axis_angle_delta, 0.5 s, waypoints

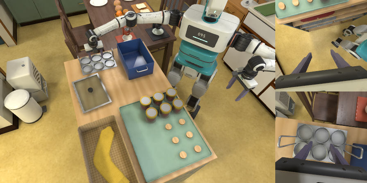R 479 -661 65, -14 -17 -98, -81 58 1, 77. L 322 330 178, 0 0 -100, -64 -77 0, 84. Base. Camera 1158 180 1068, -48 -32 -82, -55 83 0

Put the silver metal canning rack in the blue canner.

right position: -0.1 -0.2 -4.4; rotation: -0.72 -0.57 -0.40 0.8
left position: 0.0 0.0 0.0
base: 0.0 0.0 0.0
